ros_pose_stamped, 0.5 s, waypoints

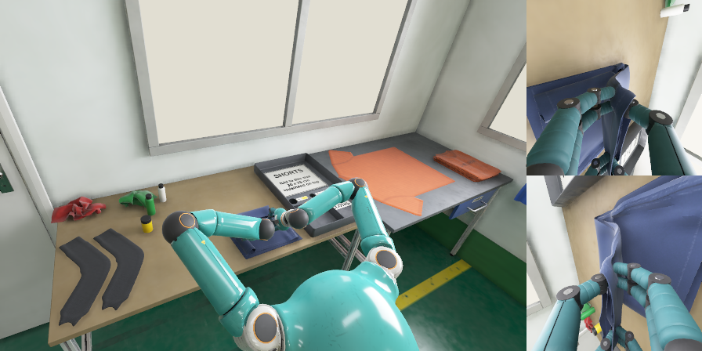R 537 -68 901, 75 0 -66, -66 0 -75, 0, tips 0 -6 142, 12 6 144, -12 7 145. L 542 70 902, 76 -1 -65, 65 -1 76, 0, tips 0 8 144, 12 -7 144, -12 -7 145. Base. Camera -210 448 1727, 71 -44 -55, -47 -88 8
right_pose: {position: {x: 0.5375, y: -0.0684, z: 0.9014}, orientation: {x: -0.644, y: 0.644, z: -0.293, w: 0.290}}
right_gripper: {position: 0.0000}
right_thumb: {thumb_x: 0.0000, thumb_y: -0.0055, thumb_z: 0.1423}
right_index: {index_x: 0.0115, index_y: 0.0061, index_z: 0.1440}
right_middle: {middle_x: -0.0115, middle_y: 0.0066, middle_z: 0.1448}
left_pose: {position: {x: 0.5416, y: 0.0697, z: 0.9021}, orientation: {x: 0.647, y: 0.639, z: 0.294, w: 0.295}}
left_gripper: {position: 0.0000}
left_thumb: {thumb_x: 0.0000, thumb_y: 0.0077, thumb_z: 0.1436}
left_index: {index_x: 0.0115, index_y: -0.0067, index_z: 0.1443}
left_middle: {middle_x: -0.0115, middle_y: -0.0070, middle_z: 0.1446}
base: {forward: 0.0000, left: 0.0000, turn_left: 0.000}

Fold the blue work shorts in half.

right_pose: {position: {x: 0.5187, y: -0.0697, z: 0.8775}, orientation: {x: -0.617, y: 0.618, z: -0.344, w: 0.345}}
right_thumb: {thumb_x: 0.0000, thumb_y: 0.0111, thumb_z: 0.1327}
right_index: {index_x: 0.0115, index_y: -0.0063, index_z: 0.1381}
right_middle: {middle_x: -0.0115, middle_y: -0.0069, middle_z: 0.1386}
left_pose: {position: {x: 0.5227, y: 0.0682, z: 0.8777}, orientation: {x: 0.620, y: 0.613, z: 0.349, w: 0.345}}
left_thumb: {thumb_x: 0.0000, thumb_y: -0.0111, thumb_z: 0.1332}
left_index: {index_x: 0.0115, index_y: 0.0064, index_z: 0.1381}
left_middle: {middle_x: -0.0115, middle_y: 0.0065, middle_z: 0.1385}
